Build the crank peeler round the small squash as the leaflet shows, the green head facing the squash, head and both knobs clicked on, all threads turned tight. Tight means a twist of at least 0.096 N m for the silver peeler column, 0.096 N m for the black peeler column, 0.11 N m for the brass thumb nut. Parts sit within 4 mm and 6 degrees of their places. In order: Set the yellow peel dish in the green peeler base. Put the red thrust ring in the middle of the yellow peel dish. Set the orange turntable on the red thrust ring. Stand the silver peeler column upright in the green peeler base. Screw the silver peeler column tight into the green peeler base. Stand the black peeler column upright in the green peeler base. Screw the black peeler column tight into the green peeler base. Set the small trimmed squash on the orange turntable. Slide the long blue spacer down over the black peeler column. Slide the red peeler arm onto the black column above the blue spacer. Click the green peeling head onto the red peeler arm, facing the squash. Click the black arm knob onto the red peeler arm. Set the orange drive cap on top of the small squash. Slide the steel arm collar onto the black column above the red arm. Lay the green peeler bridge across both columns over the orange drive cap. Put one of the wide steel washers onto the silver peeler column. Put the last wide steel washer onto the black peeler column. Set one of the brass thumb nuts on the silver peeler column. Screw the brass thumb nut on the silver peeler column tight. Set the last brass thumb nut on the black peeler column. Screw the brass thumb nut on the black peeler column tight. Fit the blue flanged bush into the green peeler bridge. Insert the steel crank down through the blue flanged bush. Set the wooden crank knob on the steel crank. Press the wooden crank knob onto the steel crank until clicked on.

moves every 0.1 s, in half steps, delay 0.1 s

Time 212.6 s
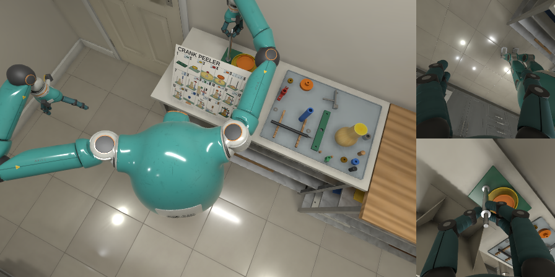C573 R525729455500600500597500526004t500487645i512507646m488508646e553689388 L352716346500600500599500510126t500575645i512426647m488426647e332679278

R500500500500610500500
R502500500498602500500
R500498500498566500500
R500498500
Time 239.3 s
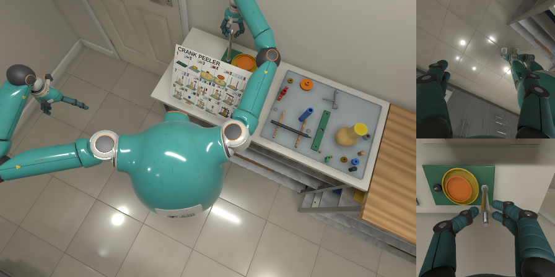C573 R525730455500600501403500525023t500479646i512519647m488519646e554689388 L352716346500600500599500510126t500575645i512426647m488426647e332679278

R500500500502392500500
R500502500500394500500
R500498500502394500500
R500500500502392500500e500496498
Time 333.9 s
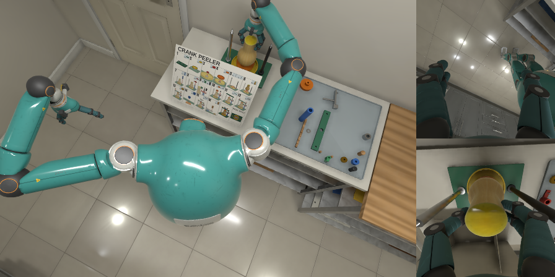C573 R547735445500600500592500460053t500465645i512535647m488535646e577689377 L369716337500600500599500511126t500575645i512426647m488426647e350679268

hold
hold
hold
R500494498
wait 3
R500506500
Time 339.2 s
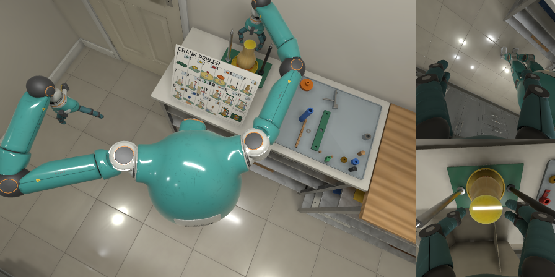C573 R548733445500600499592500460071t500455645i512543647m488543647e576688378 L369716336500600500599500511126t500575645i512426647m488426647e350679268

R500464500
R502476500
R502486498
R500494500
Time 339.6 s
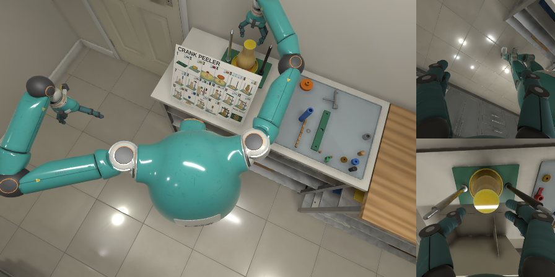C573 R548724445500600499592500460071t500455645i512543647m488543647e573684378 L369716336500600500599500511126t500575645i512426647m488426647e350679268

hold
hold
hold
hold
R502504476498498500500t500505500i500495500m500495500
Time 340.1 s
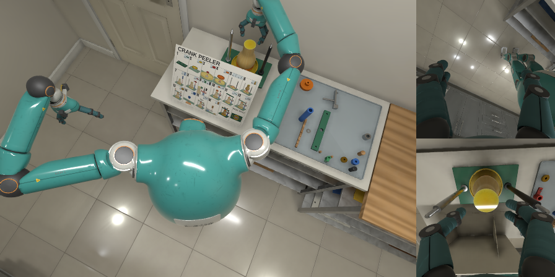C573 R548724445500600499592500460071t500455645i512543647m488543647e573684378 L369716336500600500599500511126t500575645i512426647m488426647e350679268

R506508450498496502500t500508500i500493500m500493500
R518514426496494502500t500506500i500495500m500495500
R528518410494494502500t500502500
R540520404492492502500t500505500i500495500m500495500
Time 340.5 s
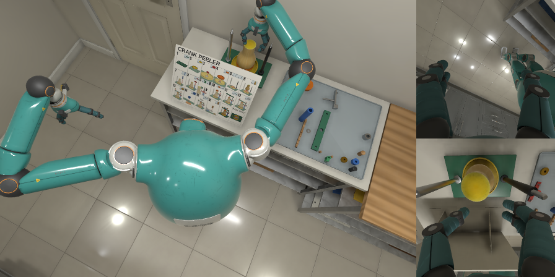C573 R550726433499600497593500463059t500462645i512538647m488538647e583685373 L369716336500600500599500511126t500575645i512426647m488426647e350679268

R550520406490490504500
R562522414486484506500t500505500i500495500m500495500
R570522422482478506500t500508499i500494499m500494499
R578522428478478506500t500501500i500498500m500498500
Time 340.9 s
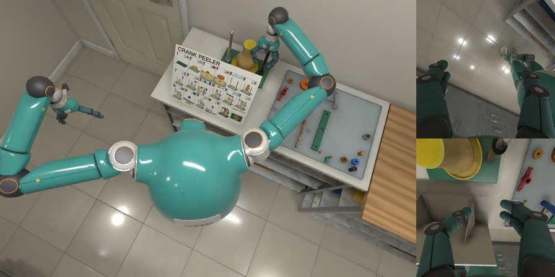C573 R562730414497599489596500473050t500466645i512533647m488533647e600686359 L369716336500600500599500511126t500575645i512426647m488426647e350679268

R582522434480480504500
R584522440482480504500
R588522442482480502500
R590522444482480502500
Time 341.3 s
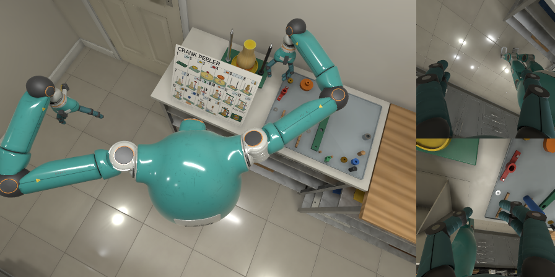C573 R580735399497597475599500488048t500467645i512532647m488532647e609686346 L369716336500600500599500511126t500575645i512426647m488426647e350679268

R588522446482480500500
R588522446482480500500
R586522446482480500500
R584520448484482498500
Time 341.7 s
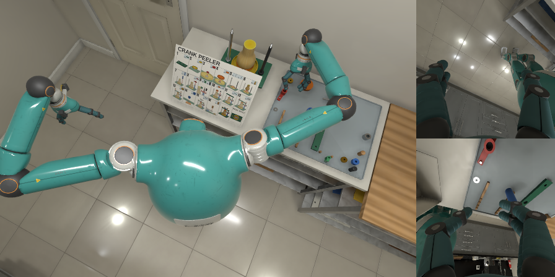C573 R599740386501592461600501503048t500467645i512532647m488532647e614686337 L369716336500600500599500511126t500575645i512426647m488426647e350679268

R574520454486484498500
R560516462488486498500
R546512470492490498500
R530506480494494498500
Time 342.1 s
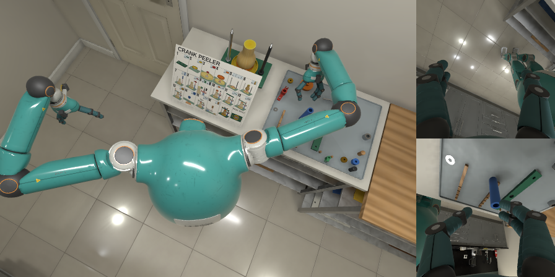C573 R614744377506588453599501514048t500467645i512532647m488532647e616685330 L369716336500600500599500511126t500575645i512426647m488426647e350679268

R518504488496496498500
R510504494498496500500
R508502496
hold
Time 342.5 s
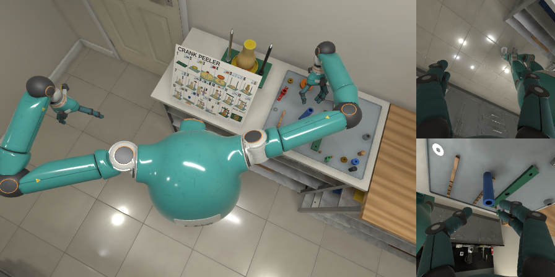C573 R618745374508587451598501518048t500467645i512532647m488532647e616684329 L369716336500600500599500511126t500575645i512426647m488426647e350679268

R502500498
hold
hold
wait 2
R504516494
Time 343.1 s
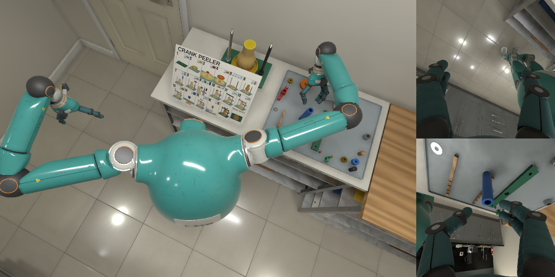C573 R619745374508587451598501518048t500467645i512532647m488532647e616684328 L369716336500600500599500511126t500575645i512426647m488426647e350679268

R506534488498500498500
R506540484
R506538484
R506534482
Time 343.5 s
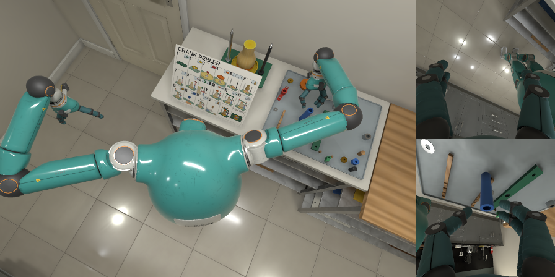C573 R620751371509586450598500518048t500467645i512532647m488532647e616684328 L369716336500600500599500511126t500575645i512426647m488426647e350679268

R504530484
R502524486
R502518490
hold
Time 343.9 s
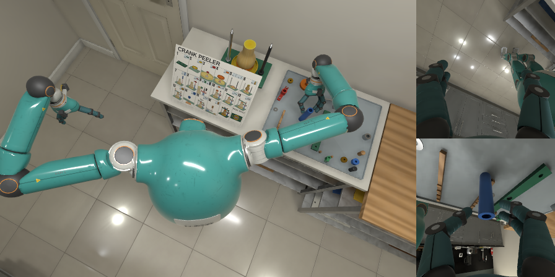C573 R621757368509586450598500518048t500467645i512532647m488532647e617684326 L369716336500600500599500511126t500575645i512426647m488426647e350679268

R500502500
hold
R500500500
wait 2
Rt500505500i500495500m500495500
hold
Rt500505500i500495500m500495500
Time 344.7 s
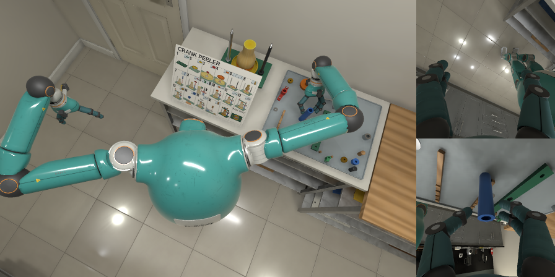C573 R621758367509586450598500518046t500468645i512531647m488531647e617684325 L369716336500600500599500511126t500575645i512426647m488426647e350679268

Rt500505500i500495500m500495500
Rt500505500i500495500m500495500
Rt500505500i500495500m500495500
Rt500505500i500495500m500495500
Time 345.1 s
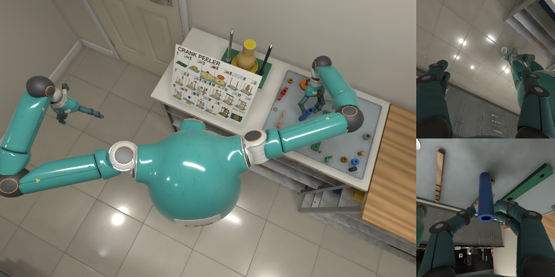C573 R621758367509586450598500518033t500474645i512525647m488525647e617684325 L369716336500600500599500511126t500575645i512426647m488426647e350679268

Rt500505500i500495500m500495500
Rt500505500i500495500m500495500
Rt500499500i500495500m500499500
Rt500505499i500497499m500496499
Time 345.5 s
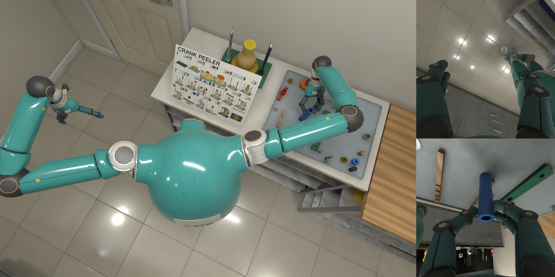C573 R621758367509586450598500518024t500479646i512520647m488520647e617684325 L369716336500600500599500511126t500575645i512426647m488426647e350679268

Rt500513495i500491497m500490497
Rt500522491i500486494m500485494
Rt500522490i500485494m500484494
R500486500t500522491i500484494m500483494
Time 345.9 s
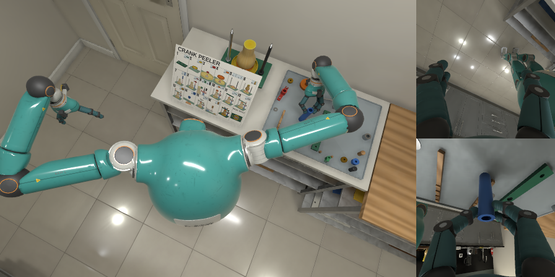C573 R621758367509586450598500518021t500480645i512518647m488519647e617684325 L369716336500600500599500511126t500575645i512426647m488426647e350679268

R498462498t500521491i500484494
R494444502500504500500
R486436512500514500500
R478440524500524500500
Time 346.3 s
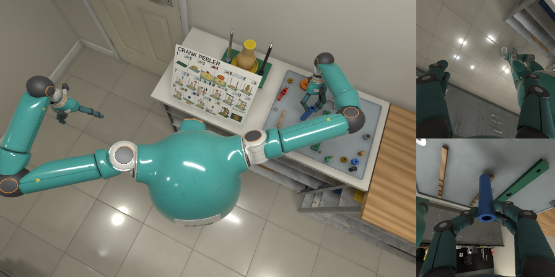C573 R620751367509586450599500517021t500481645i512518646m488519646e617683324 L369716336500600500599500511126t500575645i512426647m488426647e350679268

R474454534498532500500
R472464538498534500500
R472468536500532500500e490500530 Le500500502
R474470532500530500500e486488526
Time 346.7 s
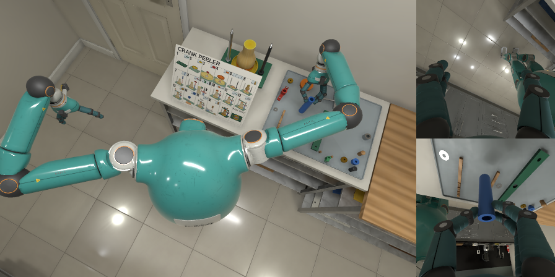C573 R615740374498586449600500495021t500481645i512518646m488519646e616684329 L369716336500600500599500511126t500575645i512426647m488426647e350679268

R472468534500532500500e484480528 Le500500500
R470466538500536500500e480480530
R468466540500538500500e482480530 Le502498500
R470464538500536500500e482482526
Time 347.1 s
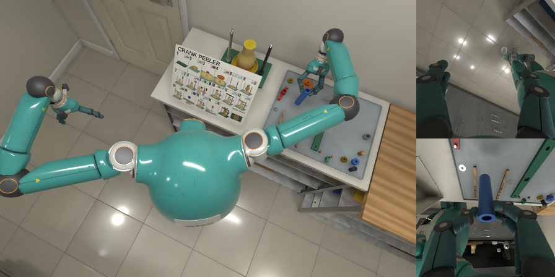C573 R608733382485586452595500470021t500481645i512518646m488519646e613681336 L369716336500600499599500511126t500575645i512426647m488426647e350679268

R468466538500536500500e484490526
R468462538500536500500e488488522
R468464540500536502500e486490522
R468464540500538502500e486488520
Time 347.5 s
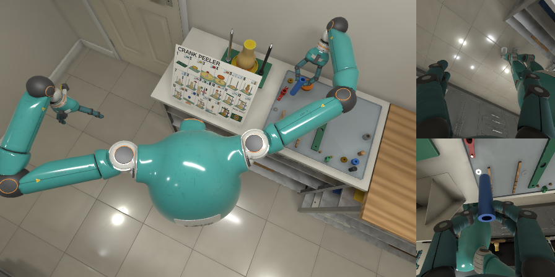C573 R600724392471586459581500442021t500481645i512518646m488519646e608677342 L369716336500600500599500511126t500575645i512426647m488426647e350678268

R468464538500538500500e488490516
R468464538500538500500
R468466538500536500500
R468464538500536500500
